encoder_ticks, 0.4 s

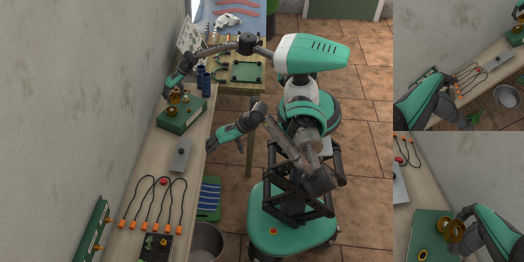R joints 109 36 -93 79 88 -57 13, 655 -99 153, 1 -1 -100, 85 53 0, 53, tips 16 7 125, 24 75 125, 6 75 125, -10 43 56, -22 42 51. L joints 111 102 -53 117 100 -97 17, 351 429 335, 0 0 -100, -100 1 0, 96, tips 15 12 123, 21 -106 124, 4 -106 125, -13 -107 122, -28 -104 102. Torso joints 198. Base. Camera 289 1436 1316, 12 -74 -66, -99 -15 -2
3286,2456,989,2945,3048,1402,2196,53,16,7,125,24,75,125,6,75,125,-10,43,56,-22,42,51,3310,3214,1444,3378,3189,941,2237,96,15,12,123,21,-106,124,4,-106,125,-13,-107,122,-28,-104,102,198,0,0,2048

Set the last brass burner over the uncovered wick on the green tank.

3292,2623,976,3075,3064,1407,2163,38,17,31,122,22,63,123,6,64,123,-10,43,56,-22,42,51,3310,3213,1444,3377,3188,941,2237,96,15,12,123,21,-106,124,4,-106,125,-13,-107,122,-28,-104,102,198,0,0,2048
